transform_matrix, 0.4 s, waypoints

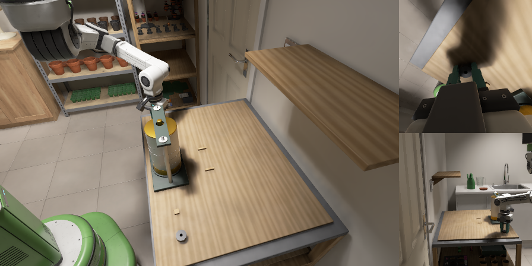R 598 -23 28, 0 0 -100, 42 -91 0, 30. Base. Camera 203 -724 658, 50 54 -67, 72 -69 -2
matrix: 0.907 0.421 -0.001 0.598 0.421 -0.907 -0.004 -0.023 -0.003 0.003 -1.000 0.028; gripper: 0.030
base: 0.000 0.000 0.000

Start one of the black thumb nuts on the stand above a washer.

matrix: 0.964 0.266 0.002 0.575 0.266 -0.964 0.004 -0.124 0.003 -0.004 -1.000 0.127; gripper: 0.001
